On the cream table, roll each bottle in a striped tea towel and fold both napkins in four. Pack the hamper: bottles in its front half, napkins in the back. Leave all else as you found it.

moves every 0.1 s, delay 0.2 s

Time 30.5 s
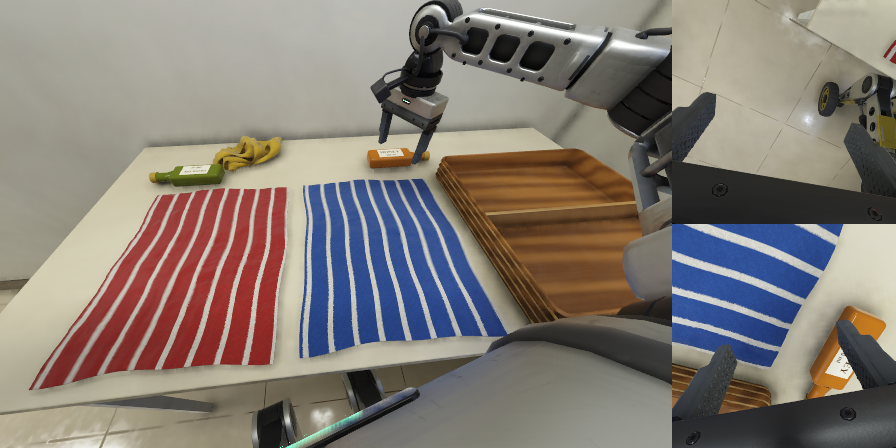C549 R537571367496600509438491578086e591523314 L362550231500600500594500534110e421497273 E480549

R506504520500514501500
R507504519500514501500
R507504519501515500495
R507504519501515500500
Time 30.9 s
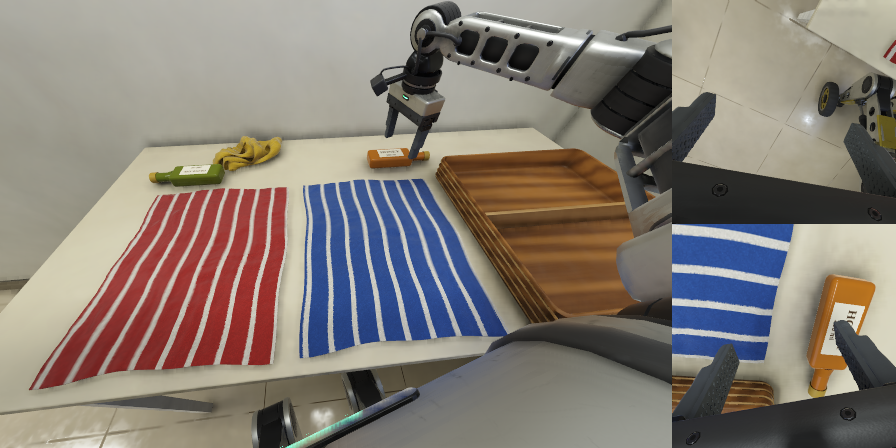C549 R540573376497599510458490590082e588524316 L362550231500600500594500534110e421497273 E480549

R506503519501514501500
R506503517501512501500
R505503514501510501500
R503502510501508500500
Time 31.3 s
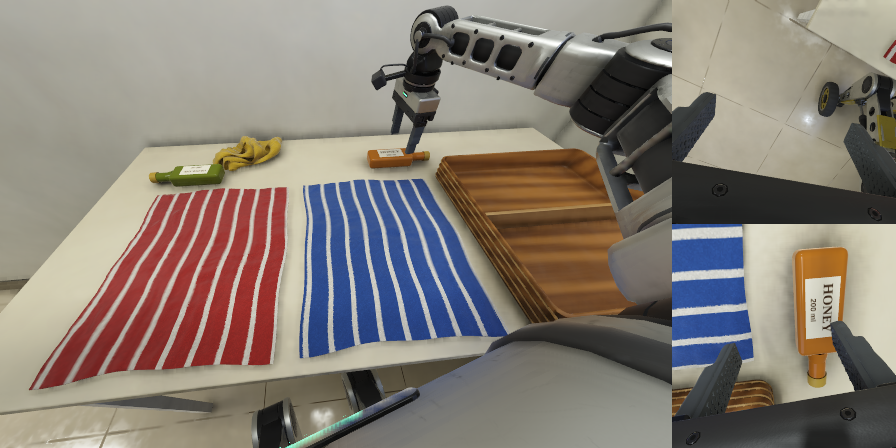C549 R543574384498599511479489597077e583525318 L362550231500600500594500534110e421497273 E480549

R502501507501506500497
R501501504500503500497
R500500501500500500497
hold
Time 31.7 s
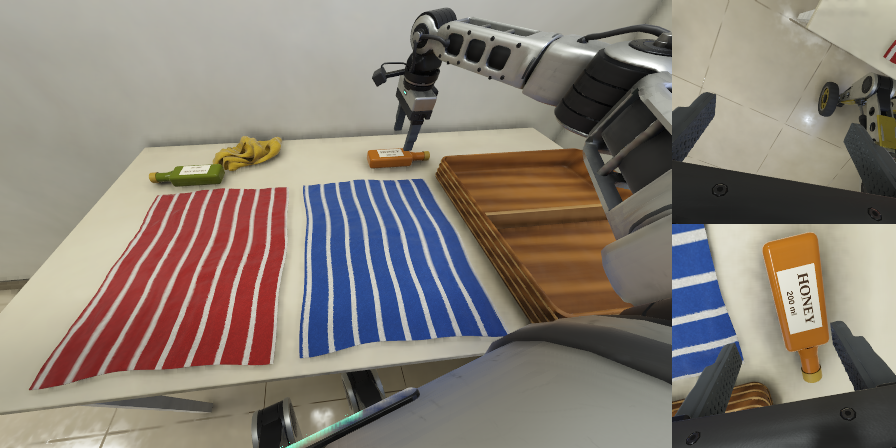C549 R545575388499599512490488599074e581525319 L362550231500600500594500534110e421497273 E480549

hold
R500500500
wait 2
R499503501
R498506503
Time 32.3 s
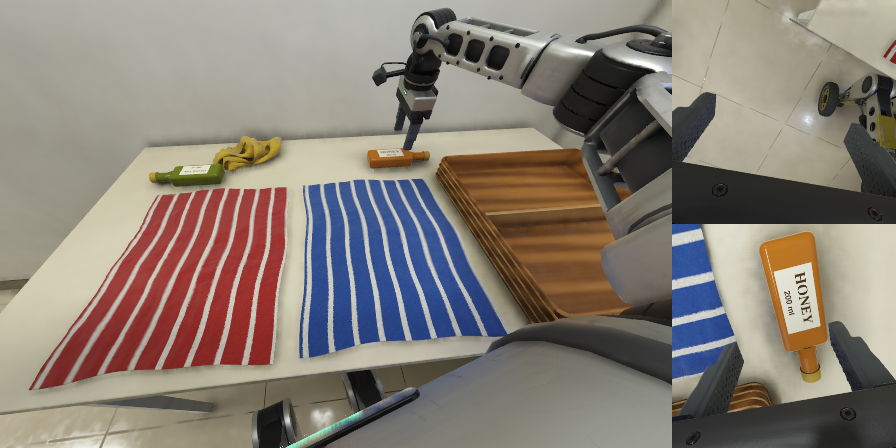C549 R545575388499599512489488599074e581525319 L362550231500600500594500534110e421497273 E480549

R496509505499500500500
R495513506498500500500
R494517507498500500500
R494520508498500500500
